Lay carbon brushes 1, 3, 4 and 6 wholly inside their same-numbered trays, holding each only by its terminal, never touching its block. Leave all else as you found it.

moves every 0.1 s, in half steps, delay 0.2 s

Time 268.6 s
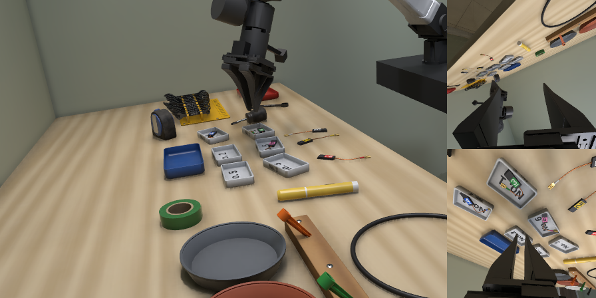C519 R508561481477592467584501446013 L581540403414546522466481408075

R501526547452384504500
R502530539452406507500
R503538533458430505500
R510548525469454499500
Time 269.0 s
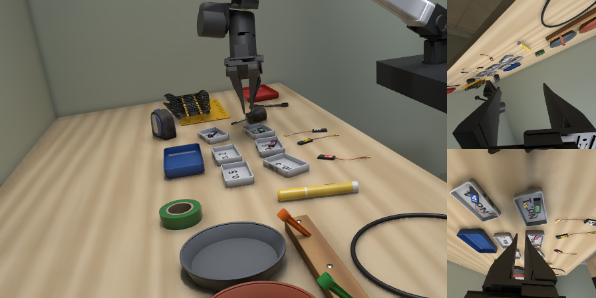C519 R506564492498586448600498493013 L581540403414546522466481408075

R512552516481472495500
R515548506488484491500
R514536499494492492500
R507510492496494498500
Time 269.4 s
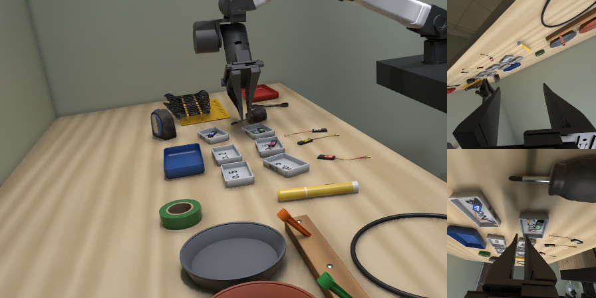C519 R506570496508580441599498510013 L581540403414546522466481408075

R499488488495496504500
R497484487
R497484490
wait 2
R502484486497502500500
R508490481501506494500
R518514481500506487500
R525542483502506483500
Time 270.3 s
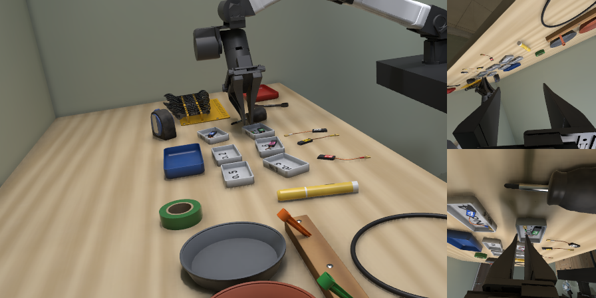C519 R507571496509580441599497511013 L581540403414546522466481408075

R525552486502500486500
R521558491501496489500
R519560495500492490500
R516554495499490493500
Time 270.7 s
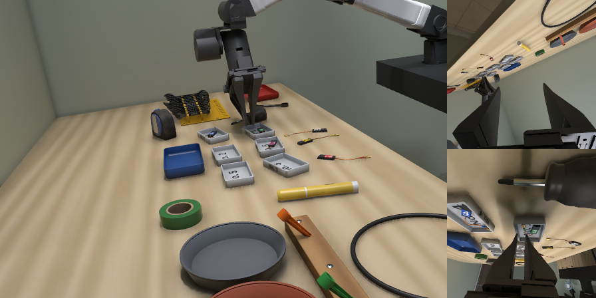C519 R508573495511580441599494510013 L581540403414546522466481408075

R514548495
R514544495499490496500
R516550495501492494500
R519556495501494492500
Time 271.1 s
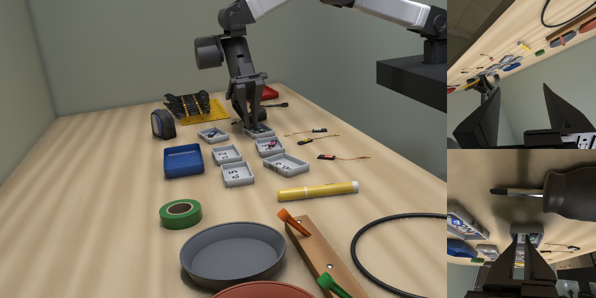C519 R509576495513580441599493512013 L581540403414546522466481408075

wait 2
R519556495501494492497
hold
R520556497503494490497
hold
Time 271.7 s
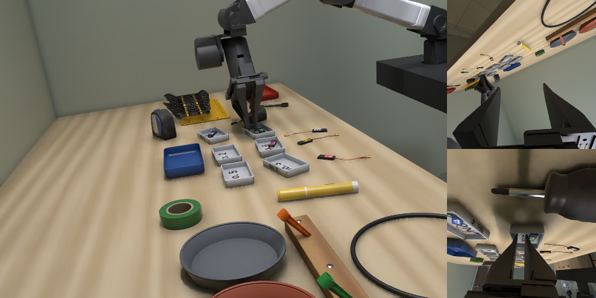C519 R509576495513580441599494513010 L581540403414546522466481408075

hold
R520556497503496490500
hold
hold
R505510494500496500500
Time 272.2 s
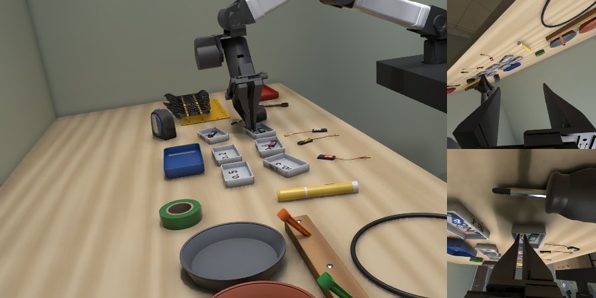C519 R509576494513580441599494513007 L581540403414546522466481408075

R492468493497496510500
R497448500496498508500
R505432506495500506500
R509410511
R506390511494500512500
R497374502498506517500
R492370496503514520500
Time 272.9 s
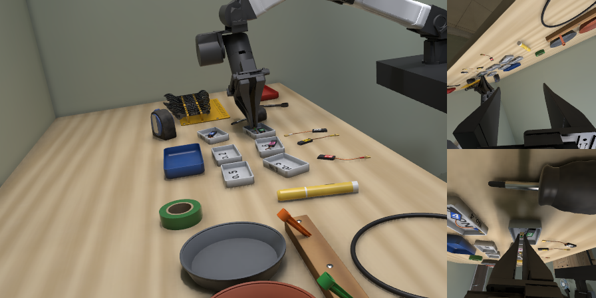C519 R509570495512580441599495513007 L581540403414546522466481408075

R491376482508530519500
R491390462512546516500
R489408430514564512500
R491424391510576510500
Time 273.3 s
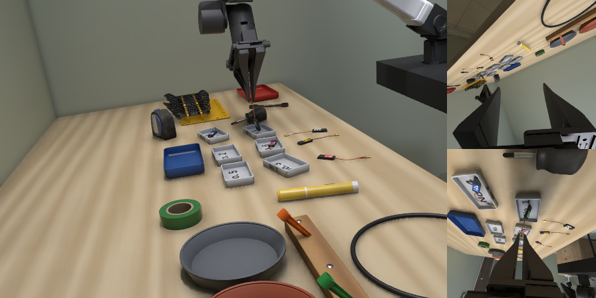C519 R510554495502581441600501505007 L581540403414546522466481408075

R497440363502582506500
R506450351495586504500
R513458351487586503500
R515464357481584502500
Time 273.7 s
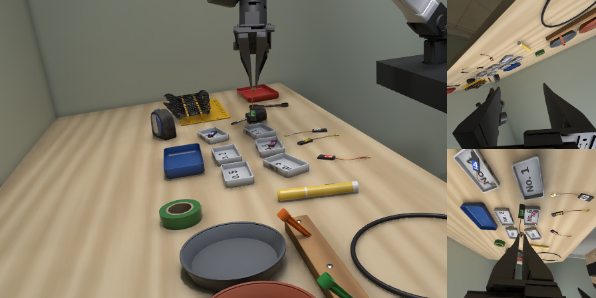C519 R513548477486583447597502478007 L581540403414546522466481408075

R521472367478574502500
R523484383480562500500
R524514408486548498500
R523542434495534494500
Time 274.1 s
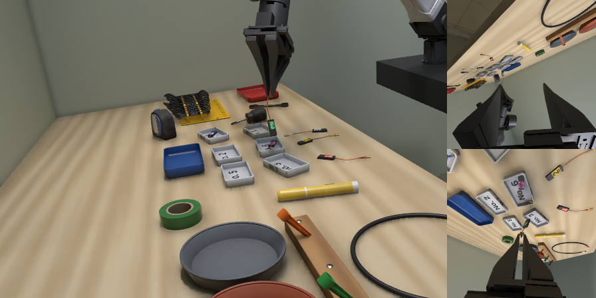C519 R519549456474582449587497450007 L581540403414546522466481408075

R515548461499522496500
R507544482502514496500
R499526496502508499500
R495508506502506499500
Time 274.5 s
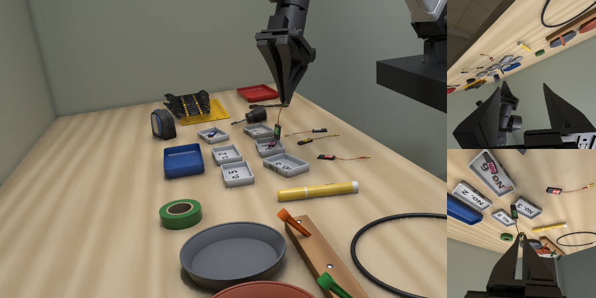C519 R523550447470580448581493442007 L581540403414546522466481408075

R495502506501504502500
hold
hold
hold
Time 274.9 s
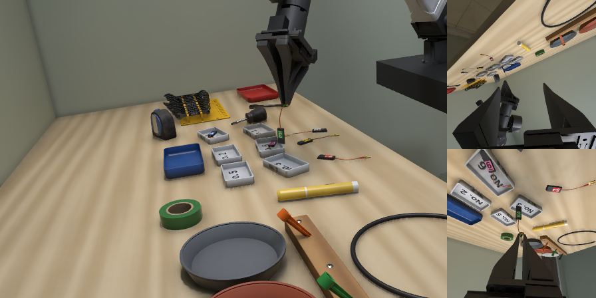C519 R523550447469580448581493441007 L581540403414546522466481408075

hold
hold
hold
hold
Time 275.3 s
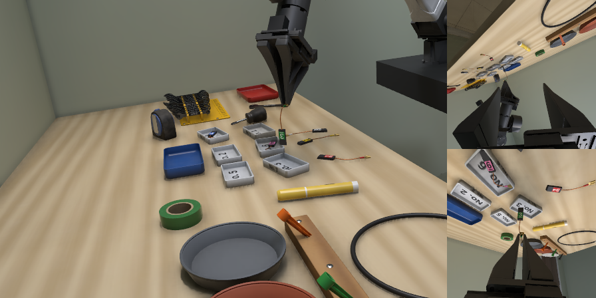C519 R523550447469580448581493441007 L581540403414546522466481408075

hold
hold
hold
hold
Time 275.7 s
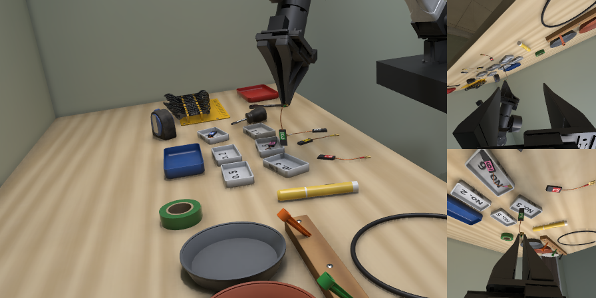C519 R523550447469580448581493441007 L581540403414546522466481408075

hold
R498522497502504499500
R498538491
R497554490503506498500
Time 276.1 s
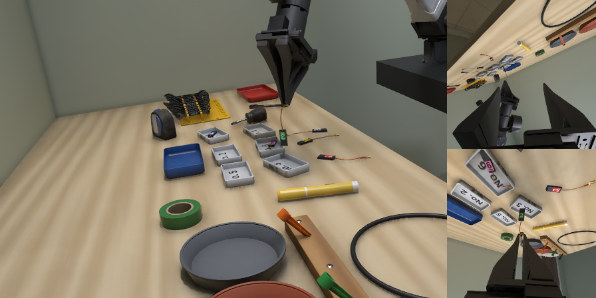C519 R523550447469580448581493441007 L581540403414546522466481408075

R494568489
R494580492504508499500
R497584492504510499500
R499584493506518498500
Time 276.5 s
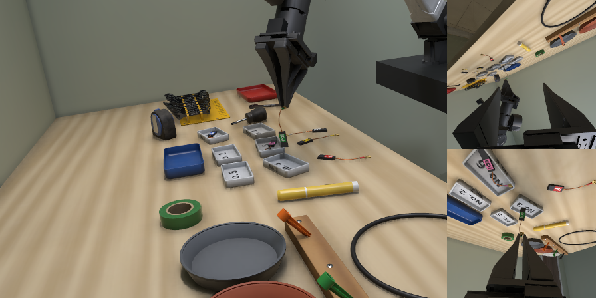C519 R522553446469580448580493440007 L581540403414546522466481408075

R499580488504528499500
R496570478503540500500
R497562470503552500500
R498556461501558502500
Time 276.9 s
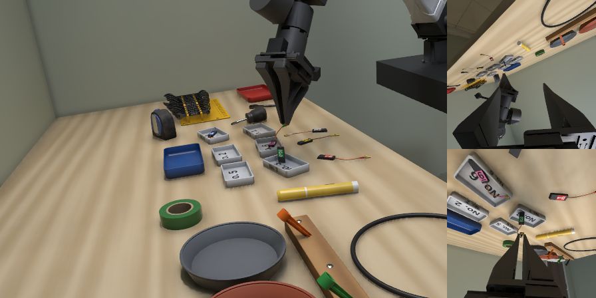C519 R522561445465581452575493434007 L581540403414546522466481408075

R501552459501562502500
R506552465504564499500
R509552473509564498500
R502548473509560498500
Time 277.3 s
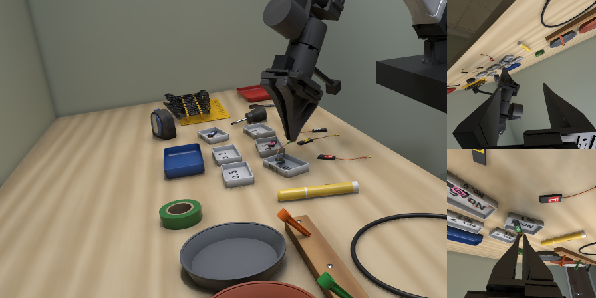C519 R525568440457582462558493419007 L581540403414546522466481408075

R502548476509556498500
R495546474506544501500
R495548474501534502500
R501556484503520500500
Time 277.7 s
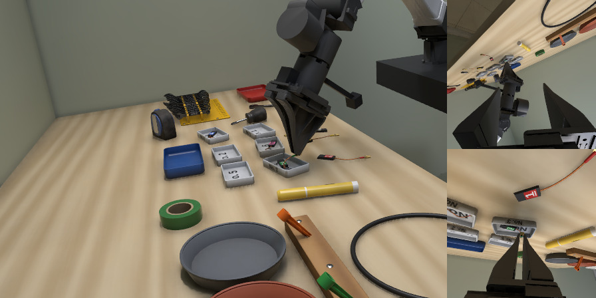C519 R524571434449581473539493408007 L581540403414546522466481408075

R506562495503512498500
R508558504505506496500
R507548502
R505546504
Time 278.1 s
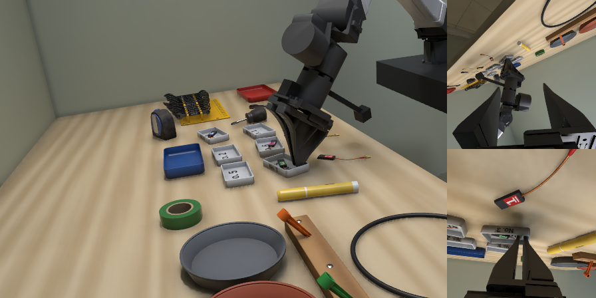C519 R524575432447582476532493406007 L581540403414546522466481408075

hold
hold
hold
R502520503503502498505
R497498500500500500500
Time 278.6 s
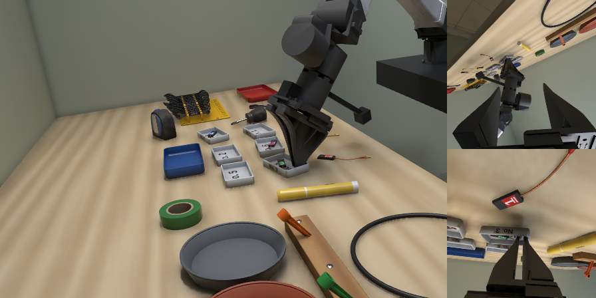C519 R524575431447581475532493406007 L581540403414546522466481408075

R497492500
hold
hold
hold
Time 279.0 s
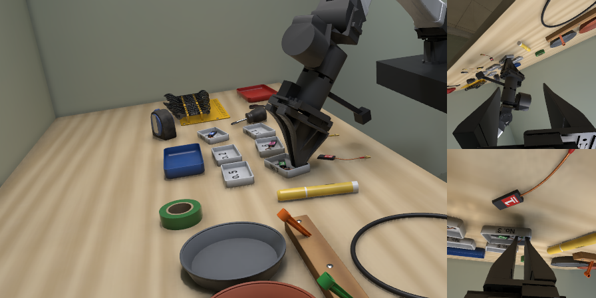C519 R523575432447581475532493406012 L581540403414546522466481408075

hold
hold
hold
hold
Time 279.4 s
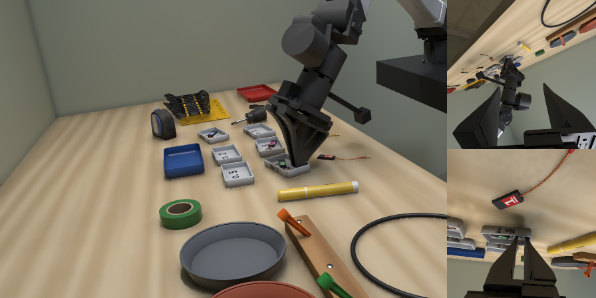C519 R523575432447581475532493406012 L581540403414546522466481408075

R498464497498500501500
R500440497
R510428503500506500500
R522420506500512497500
R540402499494524499500
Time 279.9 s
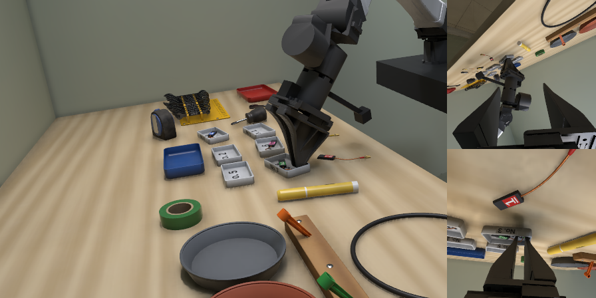C519 R524575432448582476532493406012 L581540403414546522466481408075

R558384490487536503500
R586386481476544506500
R615408482474550505500
R628454499480546503500
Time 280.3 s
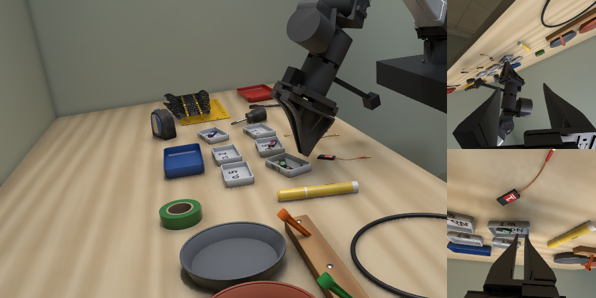C519 R530565432447582479522490403012 L581540403414546522466481408075

R618498512490538500510
R592552527502528496500
R563584535512518493500
R535576529512512496500
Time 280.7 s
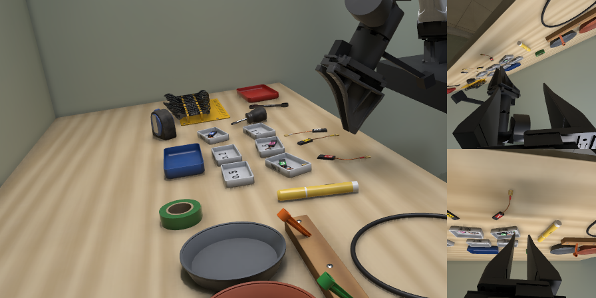C519 R551564433447584485508487401022 L581540403414546522466481408075

R511550517507508499500
R498522507
R492502503501504502500
R491498502
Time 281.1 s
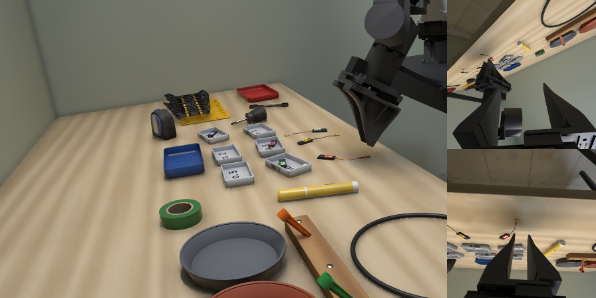C519 R555570436450586489505491401022 L581540403414546522466481408075

R493498501500504503500
hold
R496498501
hold
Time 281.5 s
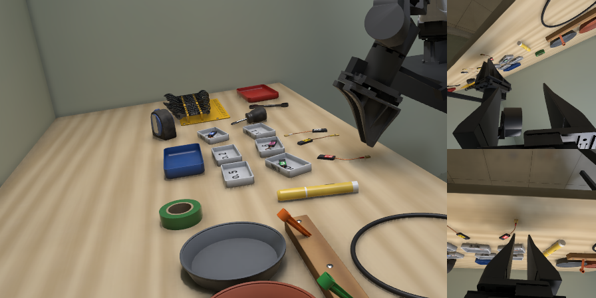C519 R555570436450586490504490401022 L581540403414546522466481408075

hold
hold
hold
hold
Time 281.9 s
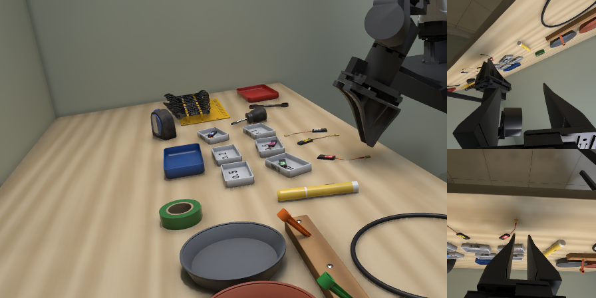C519 R555570436450586490504490401022 L581540403414546522466481408075

hold
hold
hold
hold
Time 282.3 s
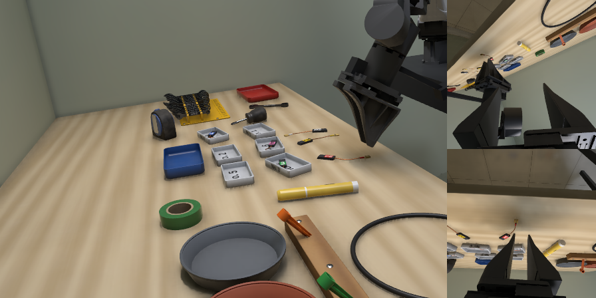C519 R555570436450586490504490401022 L581540403414546522466481408075

hold
hold
hold
R493518511504504499500
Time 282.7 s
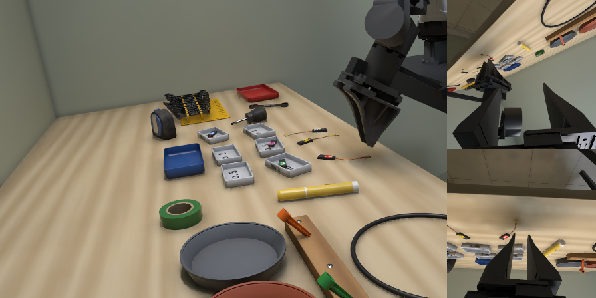C519 R555570436450586490504490401022 L581540403414546522466481408075

R491536517508504497500
R492546522509504495500
R494552522511504494500
R496554524511504494500
R498548520511504494500
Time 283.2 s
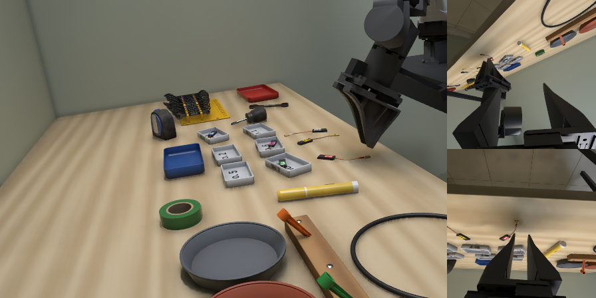C519 R555572437450586491504492400022 L581540403414546522466481408075

R499542516
R499538516508504494500
R499538516
R499538516506504495500
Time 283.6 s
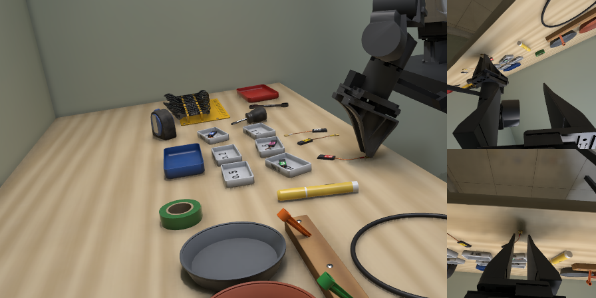C519 R555576439452587494503495400022 L581540403414546522466481408075

R501538517508502494500
R501542517
R501544517
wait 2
R501542517508504494497
hold
R502542519509504495497
hold
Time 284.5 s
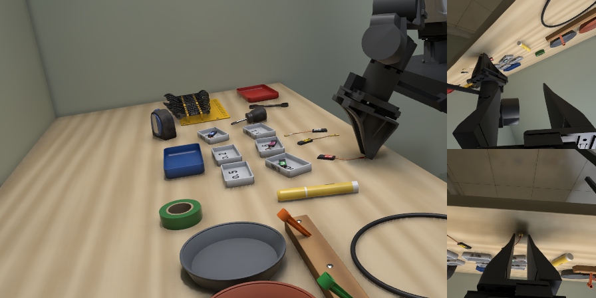C519 R555577439452588494503495400019 L581540403414546522466481408075

R500542520511502494497
hold
R502542522511502494497
hold
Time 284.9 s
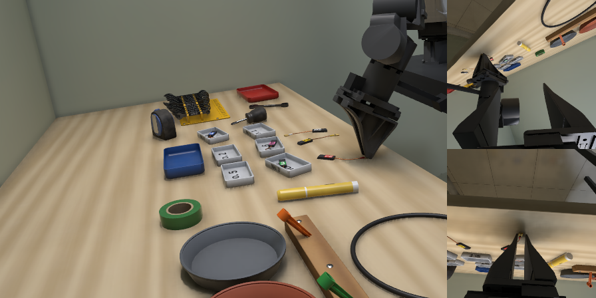C519 R555577439452588494503495400013 L581540403414546522466481408075

R502542522511504494497
hold
hold
hold
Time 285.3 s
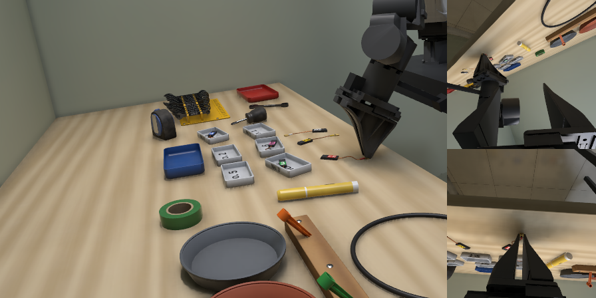C519 R555577438452588494503494400007 L581540403414546522466481408075

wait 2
R494504512503502500500
R488468504495502504500
R490446503497500502500
R491428507499498498500
R489404516500496497500
R482382522500496497500
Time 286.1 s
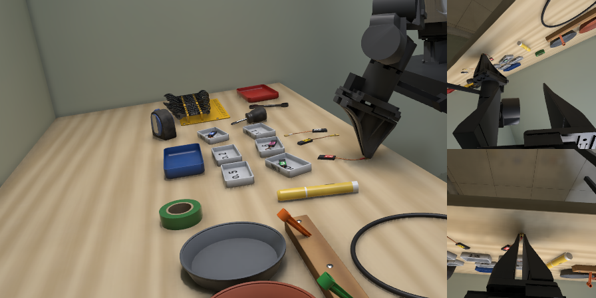C519 R555576438452588494503494400007 L581540403414546522466481408075

R466362521
R454354526
R441360535494500502500
R432374550492502503500
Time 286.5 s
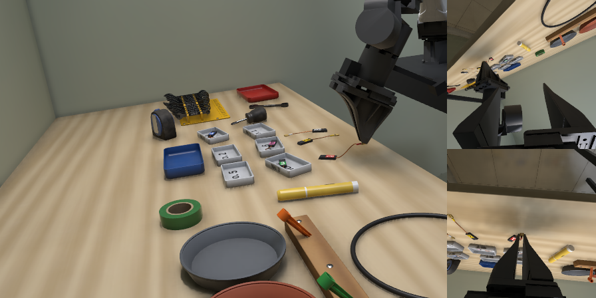C519 R553566441453588495503496400007 L581540403414546522466481408075

R423400570492508503500
R415426586491512505500
R409442601491514505500
R413452613491516505500
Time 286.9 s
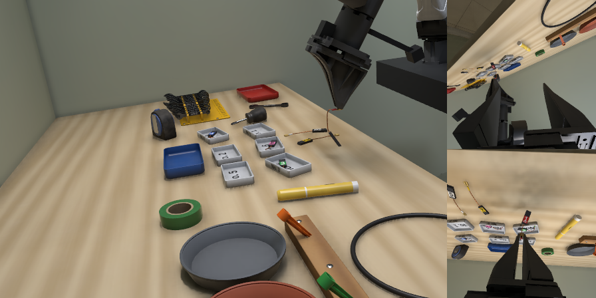C519 R542552448451587495499493400007 L581540403414546522466481408075

R420462623491516505500
R429474624492516503500
R438482616494516505500
R447486604494514505500
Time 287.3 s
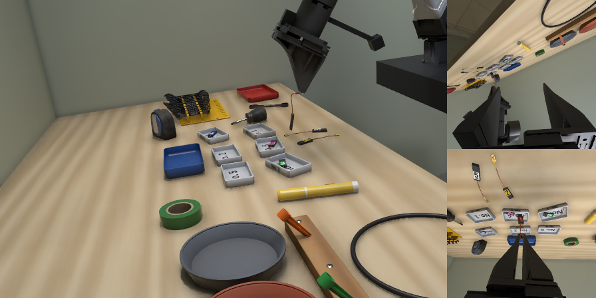C519 R528548466450586500487492401007 L581540403414546522466481408075

R461490583494510505500
R472492562494506505500
R484500538494502502500
R492508519497498500500
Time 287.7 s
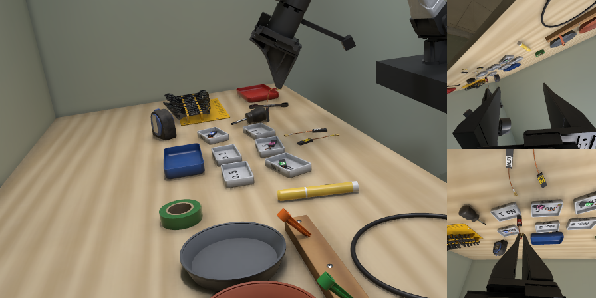C519 R521550483451587506477494403007 L581540403414546522466481408075

R497500502497498500500
R499492493
R499490493
hold
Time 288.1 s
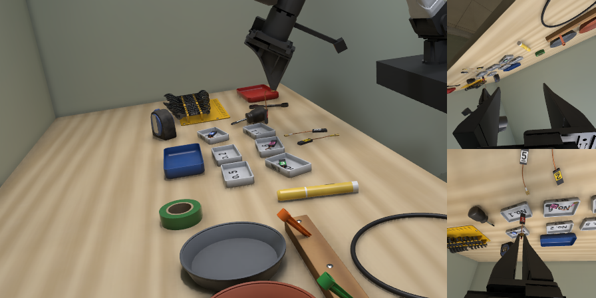C519 R520552487452587507475494403007 L581540403414546523466481408075

hold
hold
hold
hold
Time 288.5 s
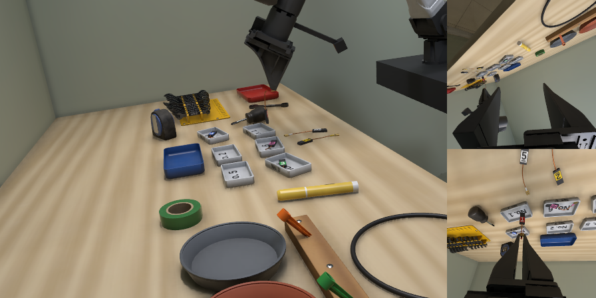C519 R520552487452587507475495403007 L581540403414546522466481408075

hold
hold
hold
hold
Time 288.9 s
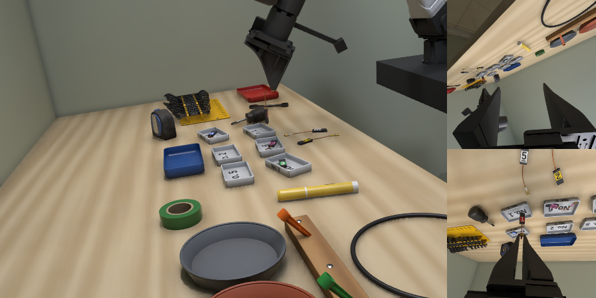C519 R520552487452587507475495403007 L581540403414546522466481408075

hold
hold
hold
hold
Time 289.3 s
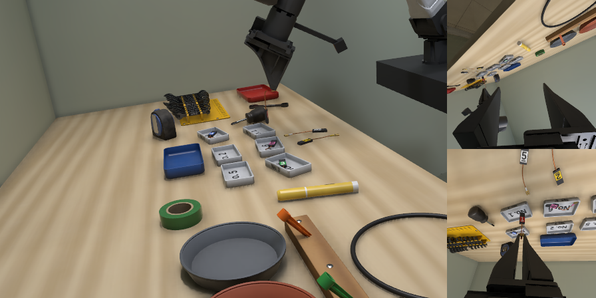C519 R520552487452587507475495403007 L581540403414546522466481408075

hold
hold
hold
R496512495
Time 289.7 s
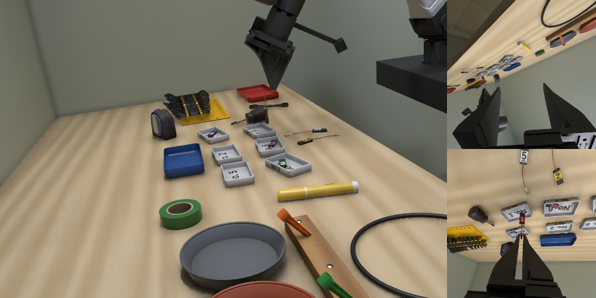C519 R520552487452587507475495403007 L581540403414546522466481408075

R493532498497498500500
R492546499
R490556500497496500500
R491566502497494500500
R491572502498488497500
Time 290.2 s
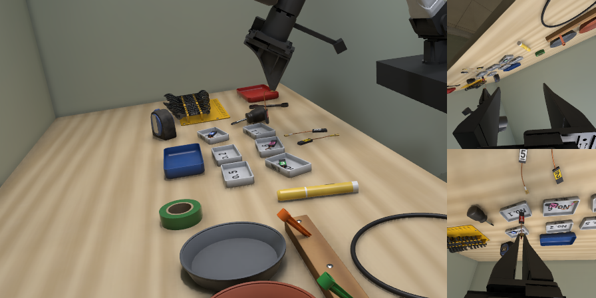C519 R519553487451587507475494403007 L581540403414546523466481408075

R492574506498478497500
R489572511498466497500
R488568517499454498500
R484562522499444498500
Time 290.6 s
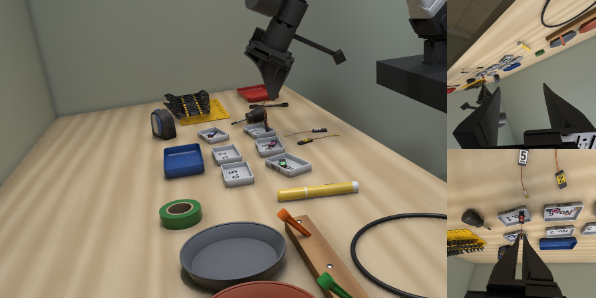C519 R519559487451587505479493402007 L581540403414546523466481408075

R481558525498438501500
R478552527498436501500
R470544523498438504500
R461536518496440505500
